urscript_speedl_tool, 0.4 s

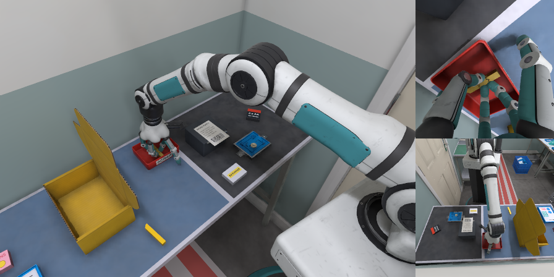R -161 760 677, 0 100 0, -75 0 -66, 10, tips 0 -13 147, 89 -29 145, 8 10 146, -8 10 146, -89 -29 145. Base. Camera 1582, 2 71 70, 100 -3 0

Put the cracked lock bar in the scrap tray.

speedl(in_tool([0.001, -0.001, 0.000, 0.00, 0.00, 0.00]), a=5)
rq_move(240)
set_thumb([0.000, -0.037, 0.020])
set_index([0.000, 0.000, 0.000])
set_middle([0.005, 0.027, 0.013])
set_ring([-0.006, 0.027, 0.013])
set_little([0.000, 0.000, 0.000])
set_base([0.000, 0.000, 0.000])
